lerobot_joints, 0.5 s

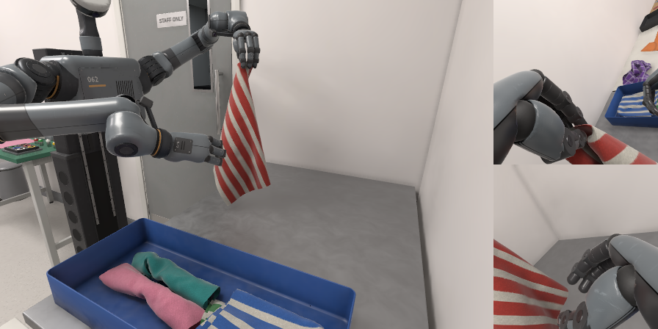R joints 42 67 -43 109 116 -31 30, 582 -73 1065, -24 86 -45, 96 27 0, 34, tips 16 22 124, 26 72 125, 6 72 125, -15 72 121. L joints 126 94 -104 119 120 -34 0, 572 144 1280, 26 -26 -93, -65 67 -37, 0, tips 17 -42 122, 24 -56 124, 6 -58 124, -13 -52 121. Torso joints 688. Base. Camera 1004 -626 1260, -46 83 -32, 88 48 0
{"right_j1.pos": 41.6, "right_j2.pos": 67.3, "right_j3.pos": -42.6, "right_j4.pos": 108.9, "right_j5.pos": 116.3, "right_j6.pos": -31.2, "right_j7.pos": 29.9, "right_grip.pos": 35, "right_thumb_x.pos": 16.3, "right_thumb_y.pos": 22.1, "right_thumb_z.pos": 123.7, "right_index_x.pos": 25.8, "right_index_y.pos": 72.3, "right_index_z.pos": 125.1, "right_middle_x.pos": 5.6, "right_middle_y.pos": 72.1, "right_middle_z.pos": 124.6, "right_ring_x.pos": -14.9, "right_ring_y.pos": 72.4, "right_ring_z.pos": 121.4, "left_j1.pos": 126.2, "left_j2.pos": 93.7, "left_j3.pos": -103.6, "left_j4.pos": 119.4, "left_j5.pos": 119.8, "left_j6.pos": -33.8, "left_j7.pos": 0.4, "left_grip.pos": 0, "left_thumb_x.pos": 16.8, "left_thumb_y.pos": -42.3, "left_thumb_z.pos": 121.7, "left_index_x.pos": 24.3, "left_index_y.pos": -56.0, "left_index_z.pos": 124.1, "left_middle_x.pos": 5.6, "left_middle_y.pos": -57.8, "left_middle_z.pos": 124.1, "left_ring_x.pos": -13.0, "left_ring_y.pos": -51.9, "left_ring_z.pos": 121.0, "t1.pos": 688.4, "forward.pos": 0.0, "left.pos": 0.0, "turn_left.pos": 0.0}

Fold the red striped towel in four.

{"right_j1.pos": 44.3, "right_j2.pos": 60.9, "right_j3.pos": -41.6, "right_j4.pos": 101.3, "right_j5.pos": 118.4, "right_j6.pos": -37.7, "right_j7.pos": 25.2, "right_grip.pos": 35, "right_thumb_x.pos": 16.3, "right_thumb_y.pos": 21.8, "right_thumb_z.pos": 123.7, "right_index_x.pos": 25.5, "right_index_y.pos": 72.3, "right_index_z.pos": 125.1, "right_middle_x.pos": 5.6, "right_middle_y.pos": 72.1, "right_middle_z.pos": 124.6, "right_ring_x.pos": -14.6, "right_ring_y.pos": 72.5, "right_ring_z.pos": 121.4, "left_j1.pos": 119.0, "left_j2.pos": 89.2, "left_j3.pos": -95.3, "left_j4.pos": 106.8, "left_j5.pos": 146.6, "left_j6.pos": -45.5, "left_j7.pos": -32.9, "left_grip.pos": 0, "left_thumb_x.pos": 19.4, "left_thumb_y.pos": -57.0, "left_thumb_z.pos": 115.7, "left_index_x.pos": 23.4, "left_index_y.pos": -45.6, "left_index_z.pos": 120.0, "left_middle_x.pos": 5.6, "left_middle_y.pos": -52.9, "left_middle_z.pos": 122.0, "left_ring_x.pos": -13.1, "left_ring_y.pos": -52.3, "left_ring_z.pos": 121.1, "t1.pos": 688.5, "forward.pos": -0.2, "left.pos": 0.0, "turn_left.pos": 0.0}
